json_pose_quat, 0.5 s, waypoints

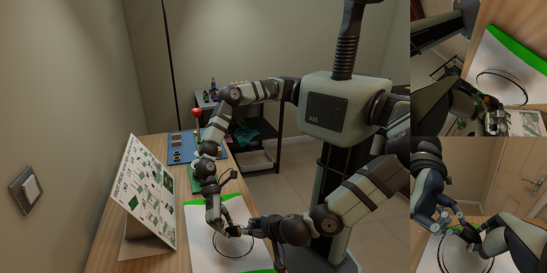R 602 13 940, -30 49 -82, 86 51 -2, 13, tips 11 22 105, 12 58 106, 6 37 53, -8 37 47. L 581 46 951, 52 -78 -36, 79 28 55, 1, tips 13 -29 103, 13 -49 104, 5 -36 62, -8 -34 55. Base. Camera 931 418 1529, -49 -75 -45, -81 58 -7
{"right": {"position": [0.602, 0.013, 0.940], "rotation": [0.267, -0.476, -0.826, -0.144], "gripper": 0.013, "thumb": [0.011, 0.022, 0.105], "index": [0.012, 0.058, 0.106], "middle": [0.006, 0.037, 0.053], "ring": [-0.008, 0.037, 0.047]}, "left": {"position": [0.581, 0.046, 0.951], "rotation": [0.559, 0.592, 0.572, -0.099], "gripper": 0.001, "thumb": [0.013, -0.029, 0.103], "index": [0.013, -0.049, 0.104], "middle": [0.005, -0.036, 0.062], "ring": [-0.008, -0.034, 0.055]}, "base": [0.000, 0.000, 0.000]}

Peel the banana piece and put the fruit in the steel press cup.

{"right": {"position": [0.601, 0.014, 0.940], "rotation": [0.267, -0.475, -0.826, -0.144], "gripper": 0.000, "thumb": [0.013, 0.032, 0.103], "index": [0.014, 0.048, 0.103]}, "left": {"position": [0.582, 0.045, 0.951], "rotation": [0.564, 0.589, 0.570, -0.101], "gripper": 0.017, "thumb": [0.012, -0.019, 0.105], "index": [0.011, -0.060, 0.107], "middle": [0.005, -0.037, 0.063]}}
